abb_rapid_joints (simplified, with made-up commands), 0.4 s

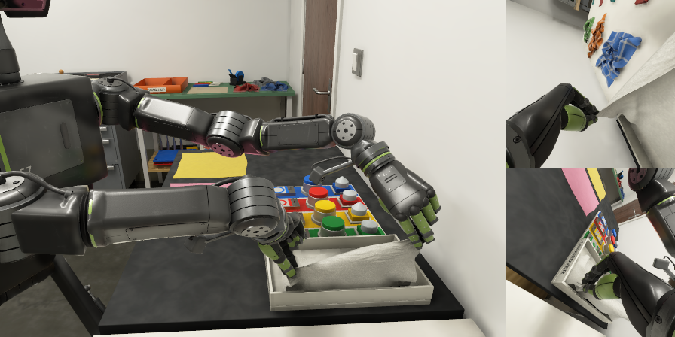R joints 85 -1 -89 41 -57 62 82, 587 118 84, 34 22 -91, -54 84 1, 0, tips 14 38 126, 25 49 125, 7 52 127, -10 41 60, -21 41 54. L joints 75 17 -36 35 58 -53 -67, 780 238 137, 51 23 -83, -54 84 -9, 0, tips 15 -42 125, 24 -49 125, 5 -47 126, -10 -43 56, -22 -42 51. Torso joints 395. Base. Camera 804 -361 494, -48 79 -38, 86 51 -2
T_ROB_R: MoveAbsJ [84.9,-1.4,-88.5,41.2,-57.1,62.3,81.6], v10, fine, tool0;
T_ROB_R: g_MoveTo 0.0;
T_ROB_R: Set_thumb [14.1,38.5,125.8];
T_ROB_R: Set_index [24.5,49.5,125.4];
T_ROB_R: Set_middle [7.2,52.3,126.8];
T_ROB_R: Set_ring [-10.2,41.3,59.7];
T_ROB_R: Set_little [-21.2,40.6,54.2];
T_ROB_L: MoveAbsJ [75.2,16.5,-35.7,34.7,58.3,-52.6,-67.1], v10, fine, tool0;
T_ROB_L: g_MoveTo 0.0;
T_ROB_L: Set_thumb [14.5,-41.9,124.7];
T_ROB_L: Set_index [24.0,-49.0,125.3];
T_ROB_L: Set_middle [5.4,-47.4,125.6];
T_ROB_L: Set_ring [-9.9,-42.6,55.8];
T_ROB_L: Set_little [-22.1,-42.0,51.0];
Set_torso [394.7];
Set_base [0.0,0.0,0.0];

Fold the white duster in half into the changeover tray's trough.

T_ROB_R: MoveAbsJ [84.5,-2.1,-89.1,41.7,-57.6,61.1,82.3], v30, fine, tool0;
T_ROB_R: g_MoveTo 0.1;
T_ROB_R: Set_thumb [14.9,48.8,122.7];
T_ROB_R: Set_index [22.6,44.3,123.3];
T_ROB_R: Set_middle [6.5,47.2,124.4];
T_ROB_R: Set_ring [-10.4,41.6,59.1];
T_ROB_R: Set_little [-20.8,40.7,54.3];
T_ROB_L: MoveAbsJ [73.3,18.9,-35.6,37.8,58.5,-54.8,-66.6], v60, fine, tool0;
T_ROB_L: g_MoveTo 0.4;
T_ROB_L: Set_thumb [15.6,-53.8,120.5];
T_ROB_L: Set_index [22.4,-42.9,122.6];
T_ROB_L: Set_middle [5.2,-41.5,122.3];
T_ROB_L: Set_ring [-10.0,-42.7,55.7];
T_ROB_L: Set_little [-21.7,-42.0,51.2];
Set_base [-0.2,-0.2,0.0];
